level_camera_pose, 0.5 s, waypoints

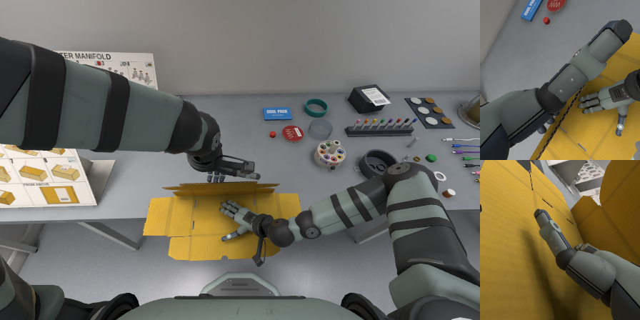R 1 692 215, -13 99 11, -77 -17 62, 61, tips 90 52 51, 22 120 82, 3 130 85, -15 122 82. L -55 439 218, -6 88 -47, -9 -47 -88, 53, tips 103 -4 28, 19 -68 88, 4 -70 94, -11 -66 89. Base. Head 0 55. Camera 1468, 0 82 57, 100 0 0
R500673304487599511423483562061t500500500i500500500m500500500r500500500 L486610305494588453491453412053t500500500i500500500m500500500r500500500 B500500500 E500500

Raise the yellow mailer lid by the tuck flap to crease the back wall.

R501675303489599508422486562046i502499501m501492508r502498502 L479609333496595469490468406053
